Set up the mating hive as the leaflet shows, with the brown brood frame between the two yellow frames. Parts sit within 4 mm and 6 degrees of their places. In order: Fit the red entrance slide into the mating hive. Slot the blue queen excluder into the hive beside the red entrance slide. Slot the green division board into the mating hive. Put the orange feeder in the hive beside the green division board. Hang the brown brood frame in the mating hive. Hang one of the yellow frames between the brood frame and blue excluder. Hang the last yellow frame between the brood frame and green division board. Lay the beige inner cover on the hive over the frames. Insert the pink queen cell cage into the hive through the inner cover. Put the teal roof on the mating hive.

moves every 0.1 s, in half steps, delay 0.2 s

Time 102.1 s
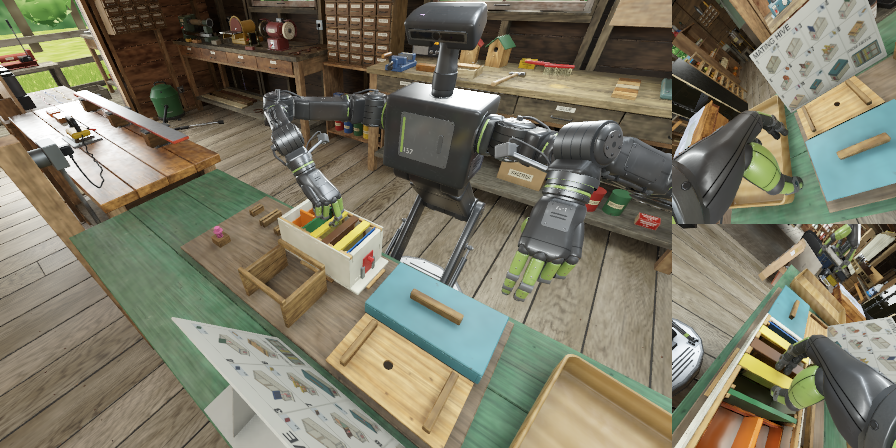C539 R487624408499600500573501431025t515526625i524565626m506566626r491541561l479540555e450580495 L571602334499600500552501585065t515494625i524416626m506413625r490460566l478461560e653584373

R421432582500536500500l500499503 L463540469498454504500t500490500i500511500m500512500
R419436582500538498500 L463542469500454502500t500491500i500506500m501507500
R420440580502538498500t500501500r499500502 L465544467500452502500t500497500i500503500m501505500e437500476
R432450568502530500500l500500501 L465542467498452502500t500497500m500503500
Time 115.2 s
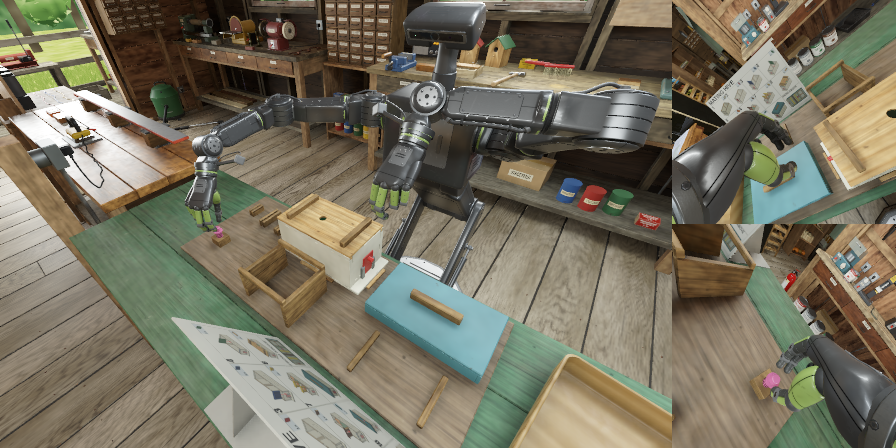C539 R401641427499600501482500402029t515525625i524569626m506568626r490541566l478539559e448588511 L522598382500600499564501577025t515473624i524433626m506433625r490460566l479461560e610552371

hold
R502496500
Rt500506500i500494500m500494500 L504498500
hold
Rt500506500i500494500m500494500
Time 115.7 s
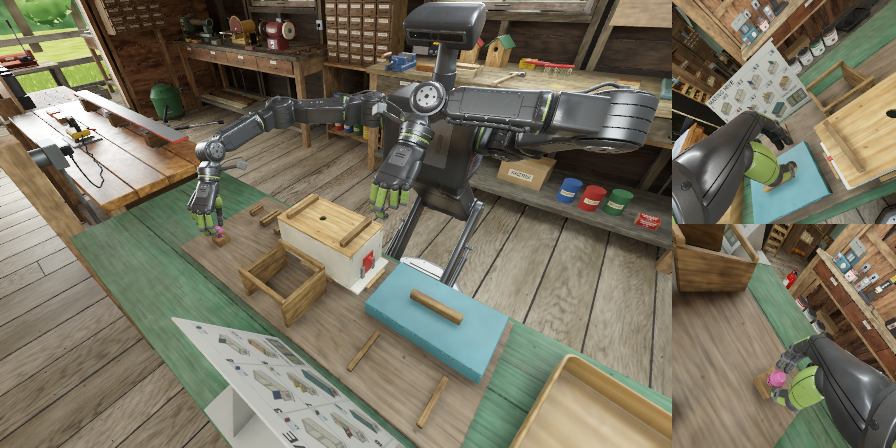C539 R401645427498600500482499402029t515525625i524569626m506568626r490541566l478539559e448590512 L522598382500600499564501577025t515473624i524433626m506433625r490460566l479461560e610552371

Rt500505500i500494500m500494500
Rt500505500i500494500m500494500
Rt500500499i500493499m500499499
Rt500499499
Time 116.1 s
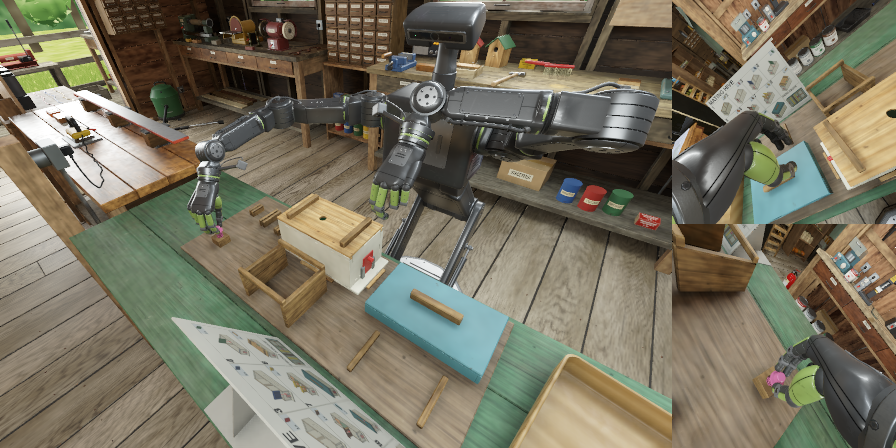C539 R401645427498600500482499402015t515532625i524561626m506561626r490541566l478539559e448590512 L522598382500600499564501577025t515473624i524433626m506433625r490460566l479461560e610552371

Rt500507498i499498499m500495498
R504496502t500509498r500500498l501500498
R504476502t501508499r500500497
R502456500t501506499l500500497e500480496
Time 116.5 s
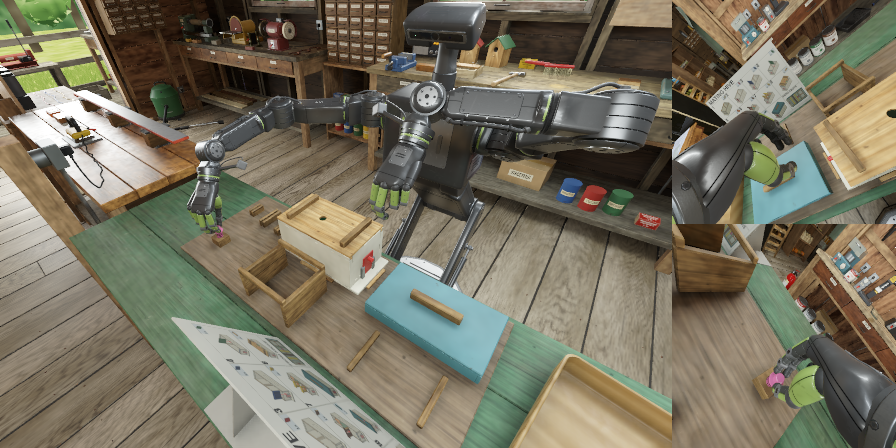C539 R401645427498600500482499402012t515531624i524557626m506560625r490541566l478539559e448589512 L522598382500600499564501577025t515473624i524433626m506433625r490460566l479461560e610552371

R504444500i499497499r500500497e500474496
R504446500500498500500m500494497l500501498e500480494
R504466500e500488494
R502486500
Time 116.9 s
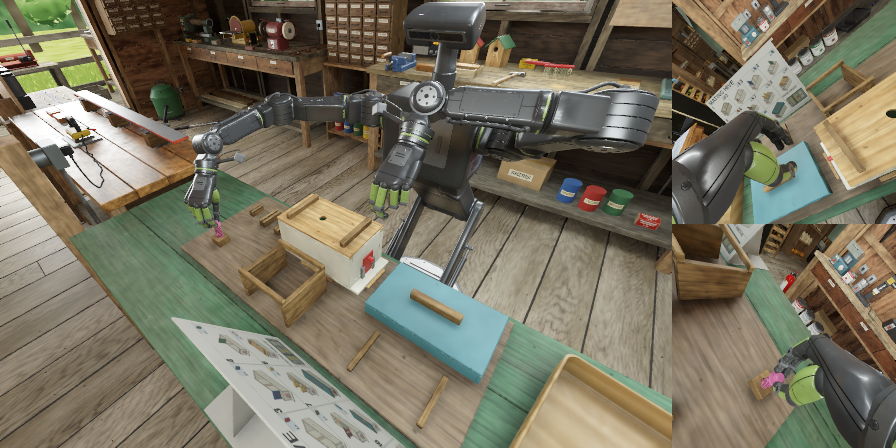C539 R401637427498600500482499402011t515533625i524558626m507560626r490541562l479539556e448586512 L522598382500600499564501577025t515473624i524433626m506433625r490460566l479461560e610551371

hold
hold
R510480498
R522460497
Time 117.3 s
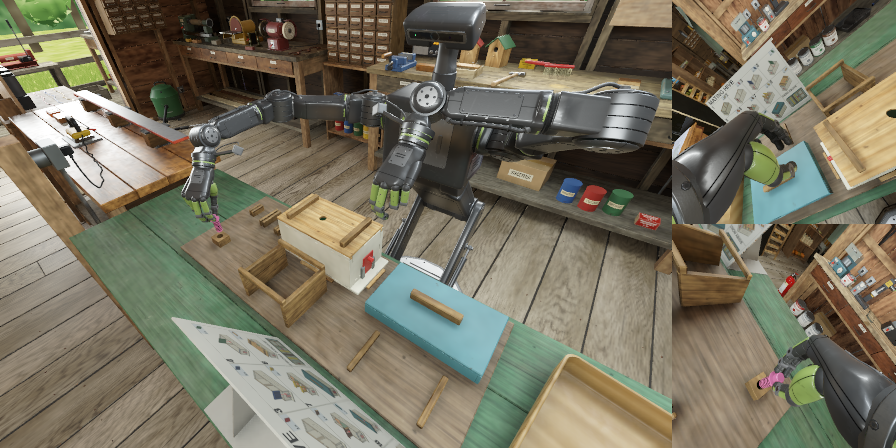C539 R401633427498600500483499402011t515533625i524558626m507560626r490541561l479540555e448584512 L522598382500600499564501577025t515473624i524433626m506433625r490460566l479461560e610552371

R550442492
R578434486500500502500
R595432483
R605436481m499494497r500501499
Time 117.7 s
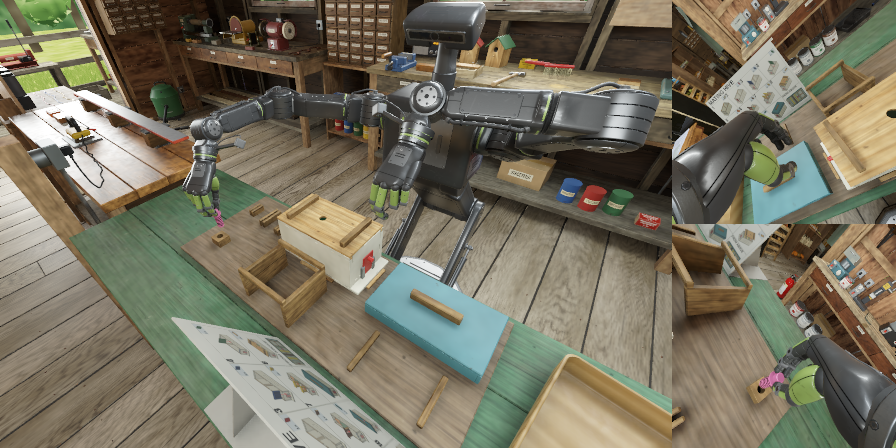C539 R406627426498600499483499402011t515533625i524558626m507560626r490541561l479540555e448582514 L522598382500600499564501577025t515473624i524433626m506433625r490460566l479461560e610552371

R609442481500500502500l500500499e508466512
R609446481e508464504
R613450481e506468494
R615456479500500500500e506468484
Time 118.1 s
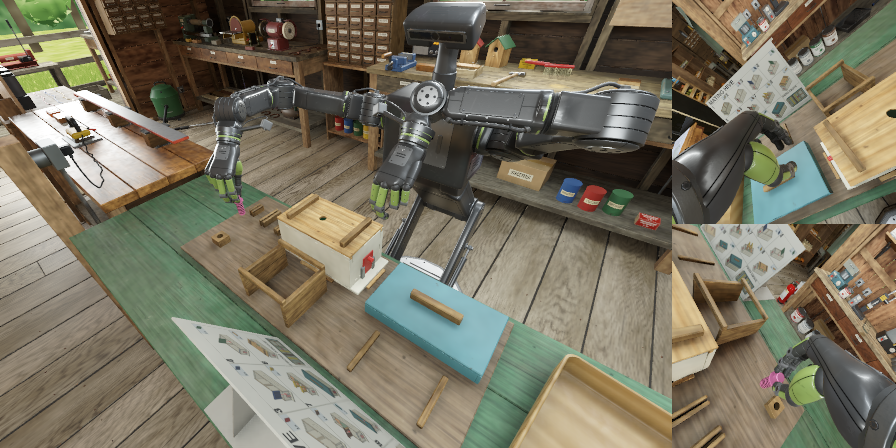C539 R428613422496600499482498402011t515533625i524558626m506560626r490541560l479540555e450575519 L522598382500600499564501577025t515473624i524433626m506433625r490460566l479461560e610552371

R617462480
R619468480502500502500
R619474478
R617486480500500500500
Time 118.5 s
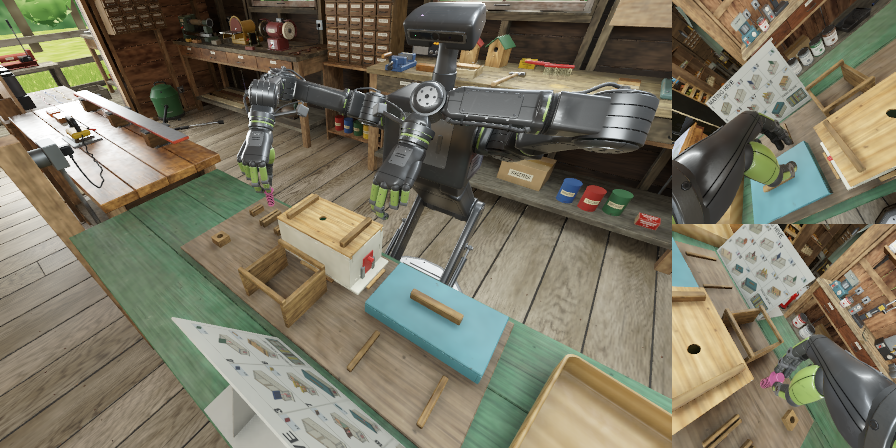C539 R452604417495600498482498402011t515533625i524558626m506560626r490542560l478540554e451568517 L522598382500600499564501577025t515473624i524433626m506433625r490460566l479461560e610552371

R607512481e511470456
R593536485500500500500
R556546492
R522542499
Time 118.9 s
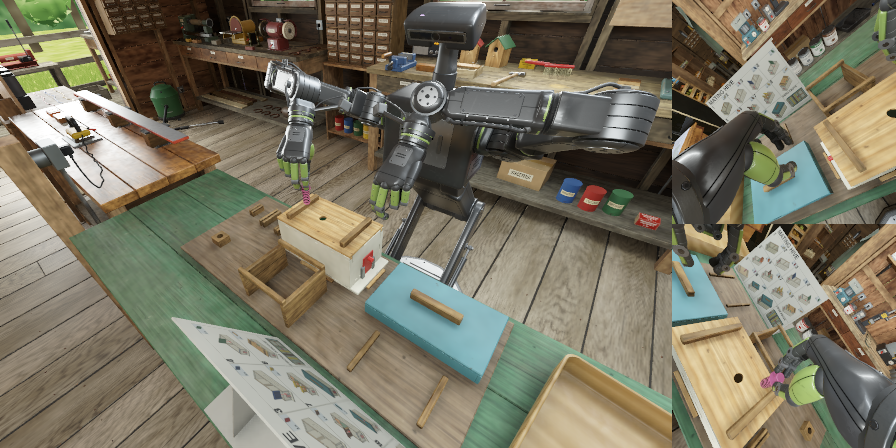C539 R476602412494600499482498402011t515533625i524558626m506560626r490542560l478540554e454561508 L522598382500600499564501577025t515473624i524433626m506433625r490460566l479461560e610552371

R504526500
hold
R502498502
hold
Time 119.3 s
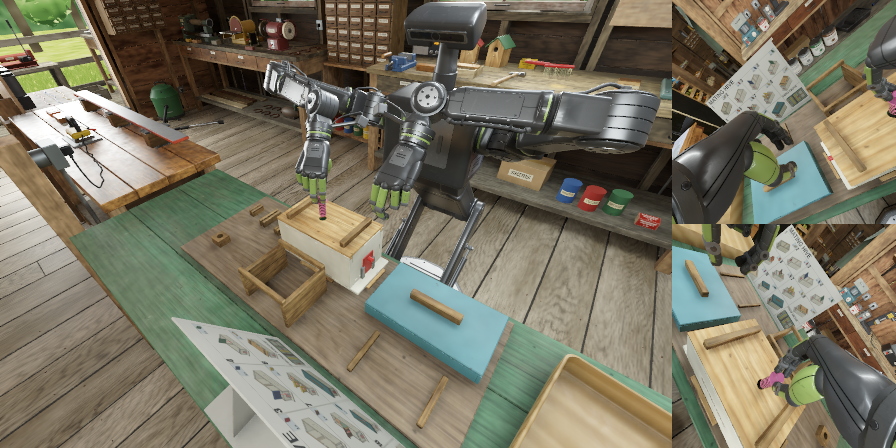C539 R483610411494600499482498402011t515533625i524558626m506560626r490542560l478540554e453562503 L522598382500600499564501577025t515473624i524433626m506433625r490460566l479461560e610552371

hold
R500502500500500496500
R496506498502500494500
R498510500
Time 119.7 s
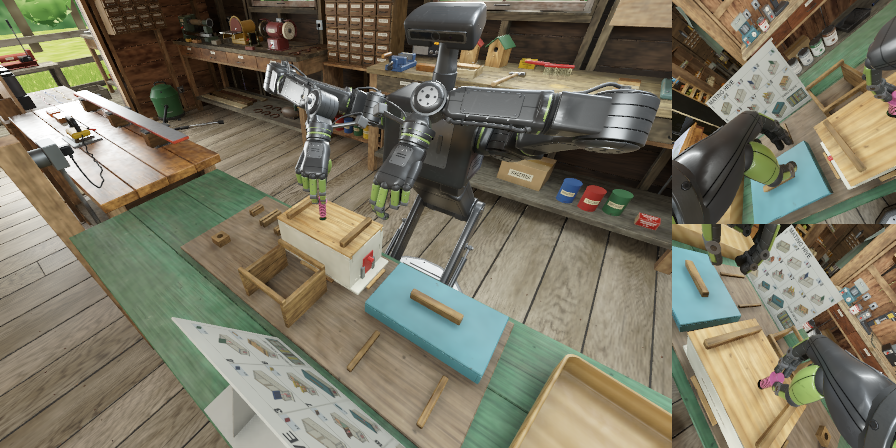C539 R484610411494600499482498402011t515533625i524558626m506560626r490542560l478540554e453562503 L522598382500600499564501577025t515473624i524433626m506433625r490460566l479461560e610552371

R500514500500500498500
R502526502
R502540502
R502546502
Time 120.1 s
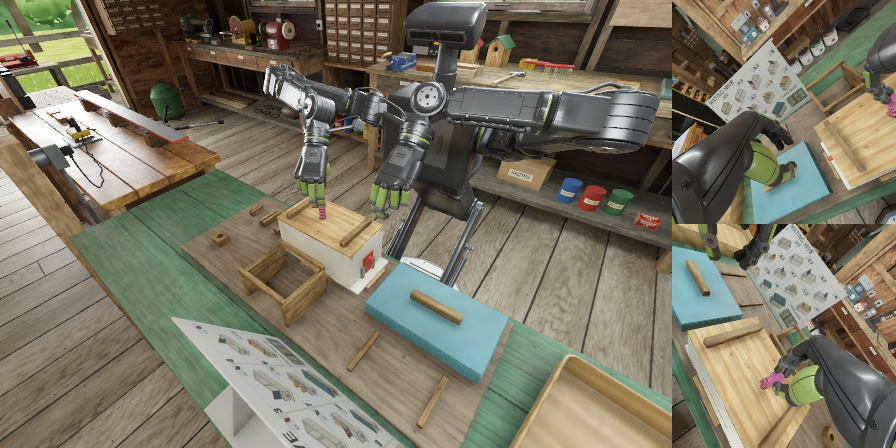C539 R483614411497600499482499402011t515533625i524558626m506560626r490542560l478540554e453564503 L522598382500600499564501577025t515473624i524433626m506433625r490460566l479461560e610552371

R502544502e496514496
R502526502
hold
R502498500
